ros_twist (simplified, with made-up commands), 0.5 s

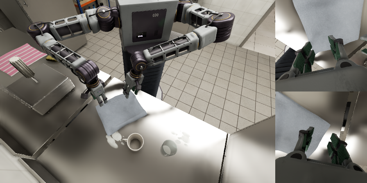R 437 -378 88, 1 -1 -100, -87 -50 0, 55. L 430 -195 86, 4 -22 -97, 32 -92 22, 54. Camera 847 -264 705, -55 15 -82, 24 97 2

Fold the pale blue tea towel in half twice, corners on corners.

right_twist: {linear: {x: 0.004, y: 0.043, z: 0.003}, angular: {x: 0.01, y: 0.00, z: 0.67}}
right_gripper: {position: 0.052}
left_twist: {linear: {x: 0.078, y: -0.044, z: 0.002}, angular: {x: 0.09, y: 0.00, z: -0.05}}
left_gripper: {position: 0.051}
